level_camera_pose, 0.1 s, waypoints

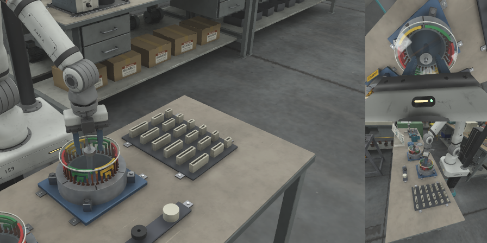R -241 683 927, 0 100 0, 95 0 33, 49. Camera 1675, 2 54 84, 100 -3 0
R440671482500600500595500533049

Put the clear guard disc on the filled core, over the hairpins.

R442666479500600500595500533049
